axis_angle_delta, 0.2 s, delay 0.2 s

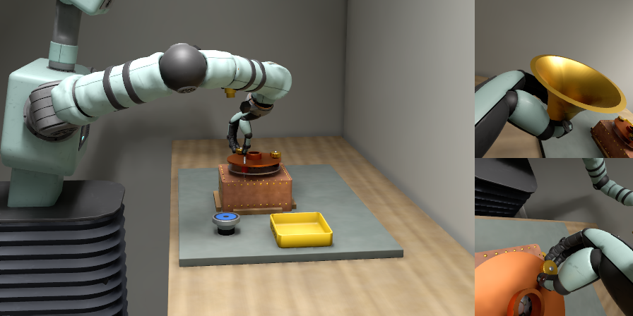R 494 -78 979, 0 0 -100, -54 84 0, 19, tips 15 25 103, 20 56 105, 5 57 104. L 499 303 1078, 0 -95 -31, -100 0 0, 28, tips 13 -18 104, 20 -59 105, 5 -60 105. Base. Camera 349 -1661 1363, 8 97 -25, 100 -9 -1

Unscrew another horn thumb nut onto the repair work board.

right position: 0.0 0.1 0.1; rotation: 0.00 -0.01 1.00 53.8; gripper: 0.3; thumb: -0.1 1.6 -0.5; index: -0.2 -1.2 -0.3; middle: 0.0 -0.6 -0.2
left position: 0.0 0.0 0.0; gripper: 1.4; thumb: 0.2 -1.3 -0.3; index: -0.1 0.7 -0.1; middle: 0.0 0.6 -0.2
base: 0.0 0.0 0.0
